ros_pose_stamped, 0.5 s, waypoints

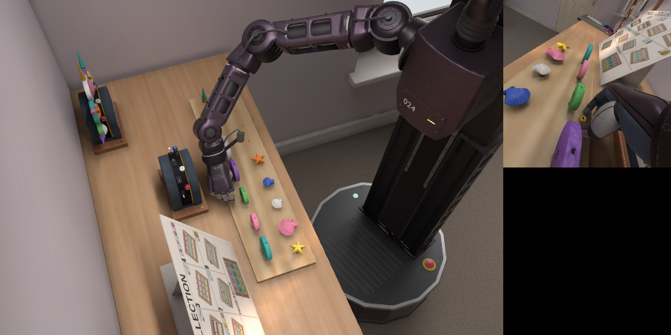R 471 -253 24, -19 13 -97, 57 82 -1, 11, tips 12 23 105, 13 56 105, 5 37 63, -8 34 56, -18 33 50. Base. Camera 863 303 1215, -34 -42 -84, -77 64 0
pose: {position: {x: 0.4714, y: -0.2528, z: 0.0244}, orientation: {x: -0.297, y: -0.948, z: -0.032, w: 0.111}}
gripper: {position: 0.0109}
thumb: {thumb_x: 0.0124, thumb_y: 0.0228, thumb_z: 0.1046}
index: {index_x: 0.0129, index_y: 0.0559, index_z: 0.1052}
middle: {middle_x: 0.0055, middle_y: 0.0367, middle_z: 0.0627}
ring: {ring_x: -0.0081, ring_y: 0.0337, ring_z: 0.0556}
little: {little_x: -0.0179, little_y: 0.0332, little_z: 0.0503}
base: {forward: 0.0000, left: 0.0000, turn_left: 0.000}

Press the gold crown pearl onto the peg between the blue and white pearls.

pose: {position: {x: 0.4712, y: -0.2527, z: 0.0232}, orientation: {x: -0.297, y: -0.948, z: -0.032, w: 0.112}}
gripper: {position: 0.0000}
thumb: {thumb_x: 0.0127, thumb_y: 0.0315, thumb_z: 0.1041}
index: {index_x: 0.0130, index_y: 0.0483, index_z: 0.1053}
middle: {middle_x: 0.0055, middle_y: 0.0369, middle_z: 0.0619}
ring: {ring_x: -0.0080, ring_y: 0.0336, ring_z: 0.0553}
little: {little_x: -0.0177, little_y: 0.0332, little_z: 0.0503}
